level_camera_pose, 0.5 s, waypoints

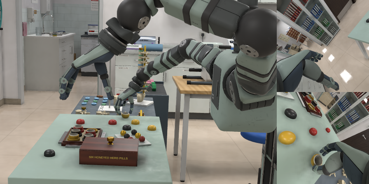R -51 452 1826, 1 100 0, -94 1 -35, 42, tips 12 12 104, 20 66 105, 5 66 106, -8 34 55. L -105 173 845, 0 100 0, 100 0 -4, 81, tips 13 10 103, 18 -89 104, 3 -89 105, -11 -90 102. Base. Camera 482, 1 19 98, 100 -3 0
R487613706501600500406501465042t500500500i500500500m500500500r500500500 L474543461500600500600500496081t500500500i500500500m500500500r500500500 B500500500

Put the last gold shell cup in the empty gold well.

R487612706501600500406501465018t500502500i500494500m500489500
